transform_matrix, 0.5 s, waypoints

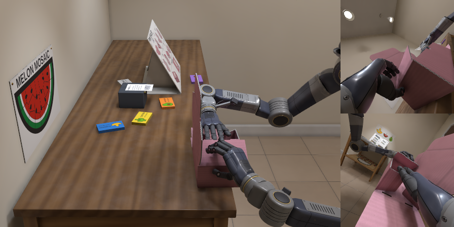R 534 -97 788, -9 52 -85, 4 85 52, 28, tips 53 104 75, 27 144 96, 4 150 106, -17 145 97, -40 124 85. L 561 111 868, 65 -63 -41, -1 54 -84, 43, tips 15 -19 124, 21 -78 126, 4 -77 125, -12 -77 122, -28 -79 110. Base. Camera 680 1062 1464, 1 -91 -42, -100 -1 -1
right matrix: -0.995 0.043 -0.094 0.534 -0.012 0.852 0.524 -0.097 0.103 0.522 -0.847 0.788; gripper: 0.028; thumb: 0.053 0.104 0.075; index: 0.027 0.144 0.096; middle: 0.004 0.150 0.106; ring: -0.017 0.145 0.097; little: -0.040 0.124 0.085
left matrix: -0.756 -0.011 0.654 0.561 -0.557 0.536 -0.635 0.111 -0.344 -0.844 -0.411 0.868; gripper: 0.043; thumb: 0.015 -0.019 0.124; index: 0.021 -0.078 0.126; middle: 0.004 -0.077 0.125; ring: -0.012 -0.077 0.122; little: -0.028 -0.079 0.110
base: 0.000 0.000 0.000

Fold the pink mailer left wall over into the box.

right matrix: -0.988 0.073 -0.135 0.532 -0.007 0.859 0.512 -0.097 0.153 0.507 -0.848 0.773; thumb: 0.050 0.104 0.076; index: 0.027 0.143 0.097; middle: 0.004 0.153 0.102; ring: -0.018 0.145 0.098; little: -0.041 0.119 0.089
left matrix: -0.678 -0.026 0.735 0.569 -0.535 0.703 -0.469 0.109 -0.504 -0.711 -0.490 0.854; gripper: 0.030; thumb: 0.016 -0.027 0.124; index: 0.021 -0.069 0.125; middle: 0.004 -0.074 0.124; ring: -0.012 -0.070 0.122; little: -0.028 -0.072 0.110
